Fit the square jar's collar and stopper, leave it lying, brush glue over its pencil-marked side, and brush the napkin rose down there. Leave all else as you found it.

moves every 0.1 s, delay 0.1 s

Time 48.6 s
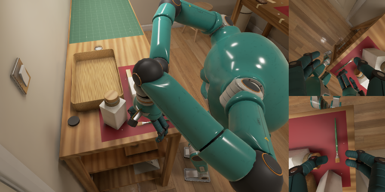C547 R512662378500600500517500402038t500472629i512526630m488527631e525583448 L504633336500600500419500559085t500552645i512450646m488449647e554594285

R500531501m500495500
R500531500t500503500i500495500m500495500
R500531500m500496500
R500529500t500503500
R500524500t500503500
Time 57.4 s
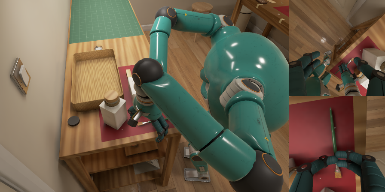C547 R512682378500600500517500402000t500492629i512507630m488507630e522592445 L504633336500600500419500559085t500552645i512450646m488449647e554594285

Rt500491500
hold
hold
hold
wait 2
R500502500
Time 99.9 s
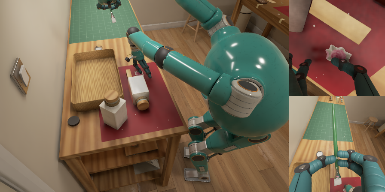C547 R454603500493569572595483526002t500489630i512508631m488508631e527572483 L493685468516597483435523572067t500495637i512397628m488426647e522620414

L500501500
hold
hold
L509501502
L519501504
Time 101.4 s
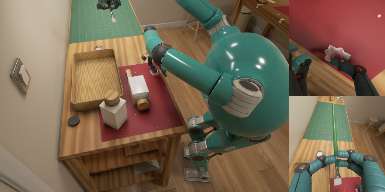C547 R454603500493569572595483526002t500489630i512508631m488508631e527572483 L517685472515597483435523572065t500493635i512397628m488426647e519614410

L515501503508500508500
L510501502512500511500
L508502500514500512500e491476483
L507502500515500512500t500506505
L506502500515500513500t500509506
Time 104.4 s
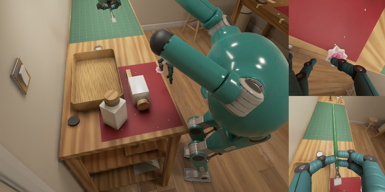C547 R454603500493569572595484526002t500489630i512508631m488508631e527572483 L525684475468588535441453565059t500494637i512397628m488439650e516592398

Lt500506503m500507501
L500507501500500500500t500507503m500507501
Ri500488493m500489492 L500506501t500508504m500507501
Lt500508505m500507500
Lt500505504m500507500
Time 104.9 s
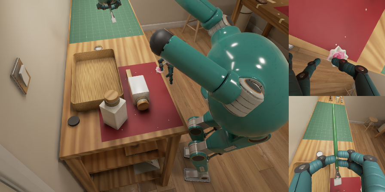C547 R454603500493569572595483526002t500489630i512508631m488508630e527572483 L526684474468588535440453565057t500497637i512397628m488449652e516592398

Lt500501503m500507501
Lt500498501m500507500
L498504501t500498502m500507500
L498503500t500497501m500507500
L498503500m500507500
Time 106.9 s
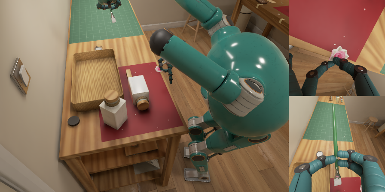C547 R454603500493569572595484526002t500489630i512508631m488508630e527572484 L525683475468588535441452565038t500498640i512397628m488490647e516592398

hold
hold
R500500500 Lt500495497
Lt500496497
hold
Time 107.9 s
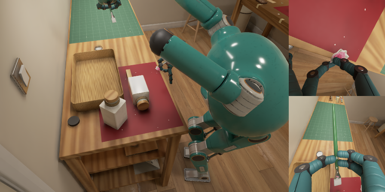C547 R454603500493569572595483526002t500489630i512508631m488508630e528572484 L525684475468588535440453565037t500498639i512397628m488491646e516592398

L500494501t500497498
L500494501t500498498
L500494500
hold
L500499500
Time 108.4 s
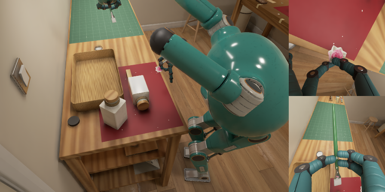C547 R454603500493569572595484526002t500489630i512508631m488508630e528572484 L526681475468588535441453565036t500497638i512397628m488491646e516590398

Lt500498498
L501500500
hold
L500500500
hold
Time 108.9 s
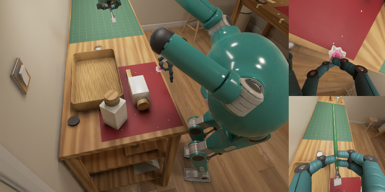C547 R454603500493569572595483526002t500489630i512508631m488508630e528572484 L526681475468588535441453565036t500497637i512397628m488491646e516590398

hold
L500500500
hold
hold
hold
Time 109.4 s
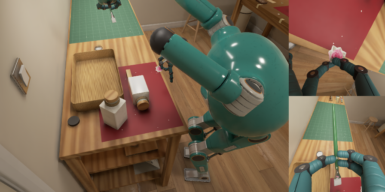C547 R454603500493569572595483526002t500489630i512508631m488508630e528572484 L526681475468588535441453565036t500497637i512397628m488491646e516590398

hold
hold
hold
hold
hold
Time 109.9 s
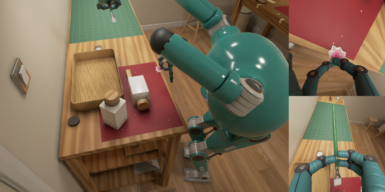C547 R454603500493569572595483526002t500489630i512508631m488508630e528572484 L526681475468588535441453565036t500497637i512397628m488491646e516590398

hold
hold
hold
hold
L500492500
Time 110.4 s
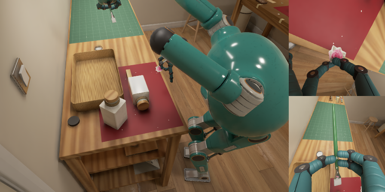C547 R454603500493569572595483526002t500489630i512508631m488508630e528572484 L526681475468588535441453565036t500497637i512397628m488491646e516590398

L500485500
L500481500
L499481500
L494481499e501488491
L492483498e500489490
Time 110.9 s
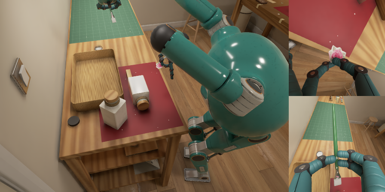C547 R454603500493569572595483526002t500489630i512508631m488508630e528572484 L526673475468588535441453565036t500497637i512397628m488491646e517586395

L491485498e499491490
L492488498e499494492
L494492499e499496494
L496496499
L498498499
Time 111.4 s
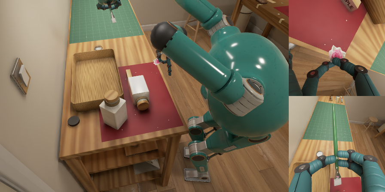C547 R454603500493569572595483526002t500489630i512508631m488508630e527572484 L522666474468588535441453565036t500497637i512397628m488491646e517582391

hold
L499500500
hold
hold
hold
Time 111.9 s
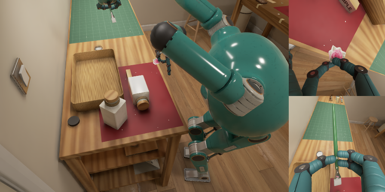C547 R454603500493569572595483526002t500489630i512508631m488508630e528572484 L521666473468588535441453565036t500497637i512397628m488491646e516582390

hold
hold
hold
hold
hold
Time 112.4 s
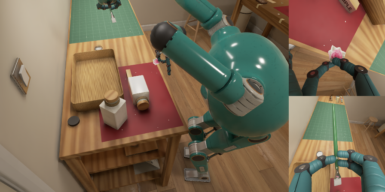C547 R454603500493569572595483526002t500489630i512508631m488508630e528572484 L521666473468588535441453565036t500497637i512397628m488491646e516582390

hold
hold
L500499500
hold
hold
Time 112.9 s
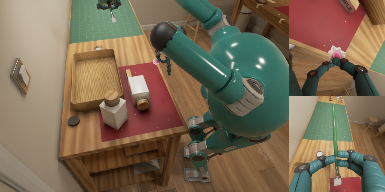C547 R454603500493569572595483526002t500489630i512508631m488508630e528572484 L521666473468588535441453565036t500497637i512397628m488491646e516582390

hold
hold
hold
hold
hold
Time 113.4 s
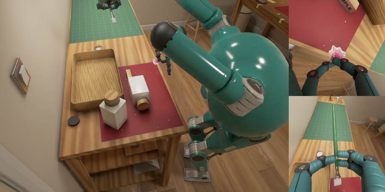C547 R454603500493569572595483526002t500489630i512508631m488508630e528572484 L521665473468588535441453565036t500497637i512397628m488491646e516582390

hold
hold
hold
hold
hold
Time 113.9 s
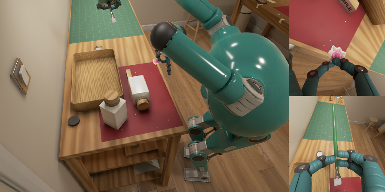C547 R454603500493569572595483526002t500489630i512508631m488508630e528572484 L521665473468588535441453565036t500497637i512397628m488491646e516582390

hold
hold
hold
hold
hold
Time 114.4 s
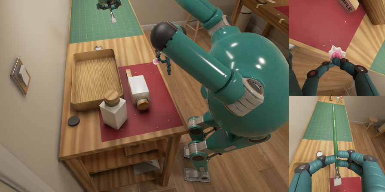C547 R454603500493569572595483526002t500489630i512508631m488508630e528572484 L521665473468588535441453565036t500497637i512397628m488491646e516582390

hold
hold
hold
hold
hold
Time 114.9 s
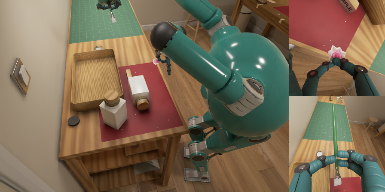C547 R454603500493569572595483526002t500489630i512508631m488508630e528572484 L521665473468588535441453565036t500497637i512397628m488491646e516582390

hold
hold
hold
hold
hold
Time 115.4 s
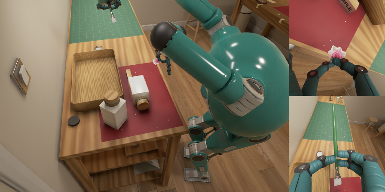C547 R454603500493569572595483526002t500489630i512508631m488508630e528572484 L521665473468588535441453565036t500497637i512397628m488491646e516582390

hold
hold
hold
hold
hold
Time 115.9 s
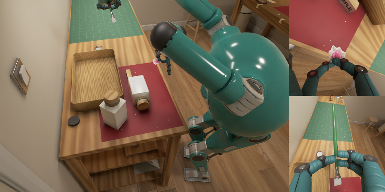C547 R454603500493569572595483526002t500489630i512508631m488508630e528572484 L521665473468588535441453565036t500497637i512397628m488491646e516582390

hold
hold
hold
L497492490500500499500
R501501499 L493484480501500497500
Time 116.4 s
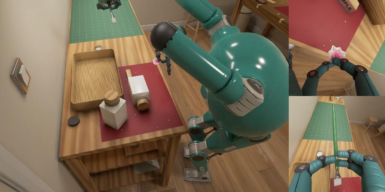C547 R454603500493569572595483526002t500489630i512508631m488508630e528572484 L521665473468588535441453565036t500497637i512397628m488491646e516582390

R506508490497502499500 L489479473501500497500
R512517481494504498500 L488478470501500496500
R516525475491504496500 L486478468501499496500e495489457
R518528472490505496500 L485480467501499496500
R519530470490505496500 L484483466500500496500
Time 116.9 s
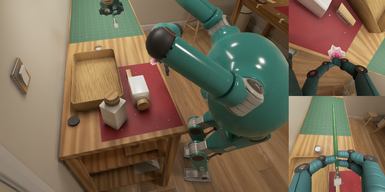C547 R458610493498575566596483523002t500489630i512508631m488508630e528572485 L516655459473589536438455564036t500497637i512397628m488491646e513577371

R519531469491505497500e500501502 L483487465500500496500
R518531470491504497500 L481490464501499496500
R517530469491504497500 L481492464501499496500
R516531469492504498500 L481496465500499496500
R516530469493504498500 L480499466500500496500e504509461
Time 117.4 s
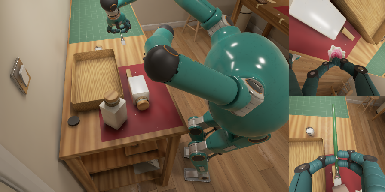C547 R468626477507585553596480519002t500489630i512508631m488508630e527573486 L507648440479590538434458563036t500497637i512397628m488491646e512578346

R516530470493504498500 L480502466501500496500e505511463
R515530471493503498500 L480504468501499496500e505512467
R514529471493503499500 L483504474e505509475
R514528473493503498500 L488504481500500498500
R511522478495503499500 L493503488
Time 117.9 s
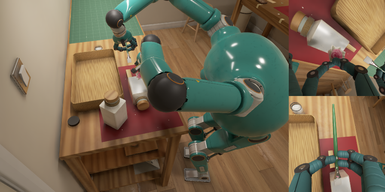C547 R477643460513590542597480515002t500489630i512508631m488508630e524577485 L497649423484591539431461562036t500497637i512397628m488491646e515583328

R508517483496502499500 L496501494
R505511489 L498500497
R503506495
R501502498499500500500 L499500500
hold
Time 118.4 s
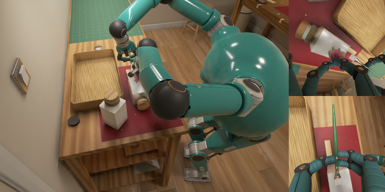C547 R481651452515592536597479513002t500489630i512508631m488508630e522580484 L495650419485591539431462562036t500497637i512397628m488491646e516585324

R500500500
hold
hold
hold
hold
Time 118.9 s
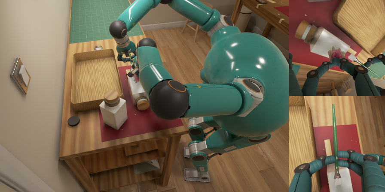C547 R481651452515592535597479513002t500489630i512508631m488508630e522580484 L494650419485591539431462562036t500497637i512397628m488491646e516585324

hold
hold
hold
hold
hold
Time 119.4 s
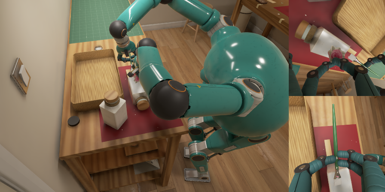C547 R481651452515592535597479513002t500489630i512508631m488508630e522580484 L494650419485591539431462562036t500497637i512397628m488491646e516585324

hold
hold
hold
hold
hold
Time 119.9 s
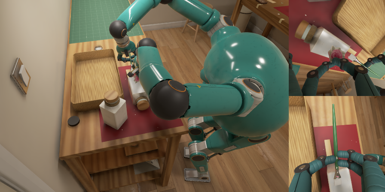C547 R481651452515592535597479513002t500489630i512508631m488508630e522580484 L494650419485591539431462562036t500497637i512397628m488491646e516585324

hold
hold
hold
hold
hold
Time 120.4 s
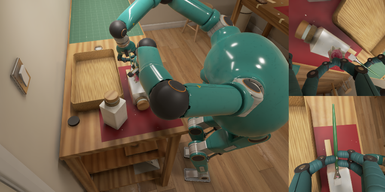C547 R481651452515592535597479513002t500489630i512508631m488508630e522580484 L494650419485591539431462562036t500497637i512397628m488491646e516585324

hold
hold
hold
hold
hold
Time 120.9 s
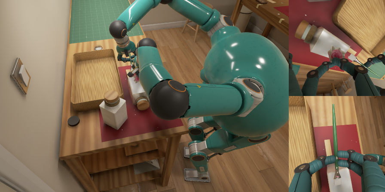C547 R481651452515592535597479513002t500489630i512508631m488508630e522580484 L494650419485591539431462562036t500497637i512397628m488491646e516585324

hold
hold
hold
hold
hold
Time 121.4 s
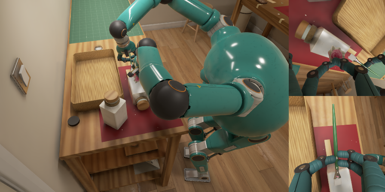C547 R481651452515592535597479513002t500489630i512508631m488508630e522580484 L494650419485591539431462562036t500497637i512397628m488491646e516585324

hold
hold
hold
hold
hold
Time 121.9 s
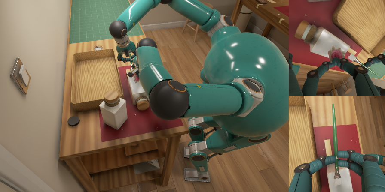C547 R481651452515592535597479513002t500489630i512508631m488508630e522580484 L494650419485591539431462562036t500497637i512397628m488491646e516585324

hold
hold
hold
hold
hold
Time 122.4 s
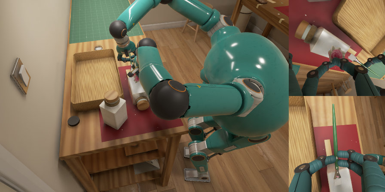C547 R481651452515592535597479513002t500489630i512508631m488508630e522580484 L494650419485591539431462562036t500497637i512397628m488491646e516585324

hold
hold
hold
hold
hold
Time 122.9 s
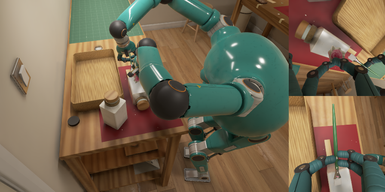C547 R481651452515592535597479513002t500489630i512508631m488508630e522580484 L494650419485591539431462562036t500497637i512397628m488491646e516585324

hold
hold
hold
hold
hold
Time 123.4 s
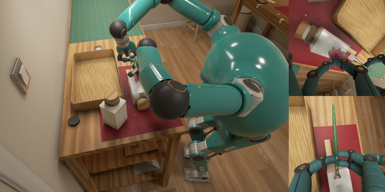C547 R481651452515592535597479513002t500489630i512508631m488508630e522580484 L494650419485591539431462562036t500497637i512397628m488491646e516585324

Rm500489494
hold
hold
hold
hold
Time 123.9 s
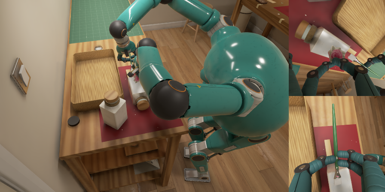C547 R481651452515592535597479513002t500489630i512508631m488508630e522580484 L494650419485591539431462562036t500497637i512397628m488491646e516585324

hold
hold
hold
hold
hold
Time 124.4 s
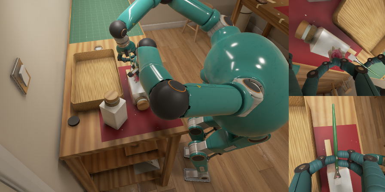C547 R481651452515592535597479513002t500489630i512508631m488508630e522580484 L494650419485591539431462562036t500497637i512397628m488491646e516585324

hold
hold
hold
hold
hold
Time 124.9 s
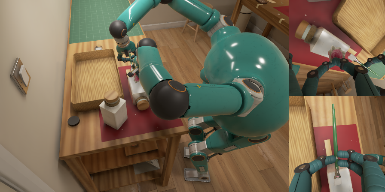C547 R481651452515592535597479513002t500489630i512508631m488508630e522580484 L494650419485591539431462562036t500497637i512397628m488491646e516585324

hold
hold
hold
hold
R500503495 L499509501
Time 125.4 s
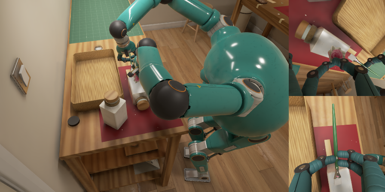C547 R481651452515592535597479513002t500489630i512508631m488508630e522580484 L494650419485591539431462562036t500497637i512397628m488491646e516585324

R501505490 L497517503
R502506487 L497519503
R502506487 L497516503
R501506488 L499513502
R501506489 L500509501
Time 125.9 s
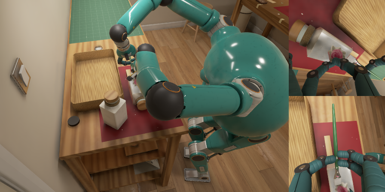C547 R482653447515592535597479513002t500489630i512508631m488508630e521582480 L493657421485591539431462562036t500497637i512397628m488491646e513588326

R501506490 L502507500
R502507491 L502506500
R502508494 L502504500
R501508496
R500507498
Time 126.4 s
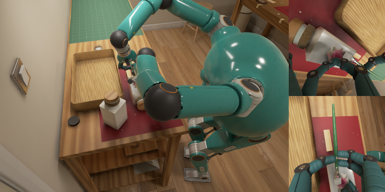C547 R483657442515592535597479513002t500489630i512508631m488508630e520584477 L494660421485591539431462562036t500497637i512397628m488491646e512590327

R500506499
R500504500
hold
hold
R500500500
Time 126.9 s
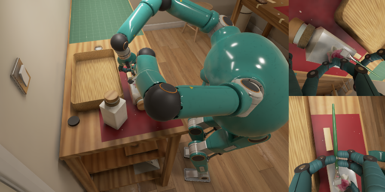C547 R483660441515592535597479513002t500489630i512508631m488508630e519585476 L494660421485591539431462562036t500497637i512397628m488491646e512590327

hold
hold
hold
hold
hold
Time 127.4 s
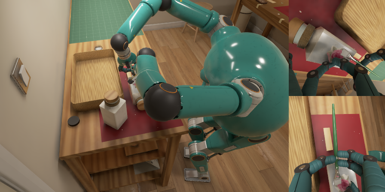C547 R483660441515592535597479513002t500489630i512508631m488508630e519585476 L494660421485591539431462562036t500497637i512397628m488491646e512590327

hold
hold
hold
hold
hold
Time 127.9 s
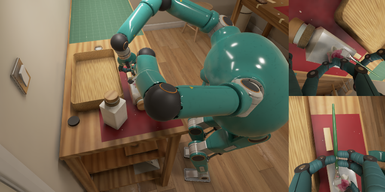C547 R483660441515592535597479513002t500489630i512508631m488508630e519585476 L494660421485591539431462562036t500497637i512397628m488491646e512590327

hold
hold
hold
hold
hold
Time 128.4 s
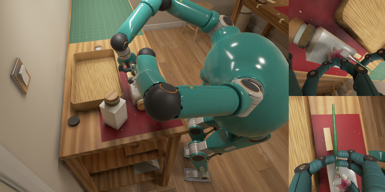C547 R483660441515592535597479513002t500489630i512508631m488508630e519585476 L494660421485591539431462562036t500497637i512397628m488491646e512590327

hold
hold
hold
hold
hold
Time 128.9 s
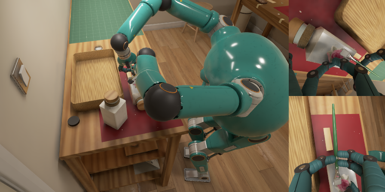C547 R483660441515592535597479513002t500489630i512508631m488508630e519585476 L494660421485591539431462562036t500497637i512397628m488491646e512590327

hold
hold
hold
hold
hold
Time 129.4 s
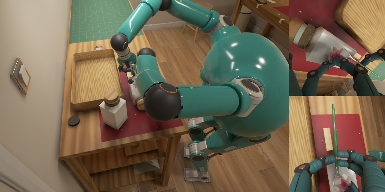C547 R483660441515592535597479513002t500489630i512508631m488508630e519585476 L494660421485591539431462562036t500497637i512397628m488491646e512590327

hold
hold
hold
hold
hold
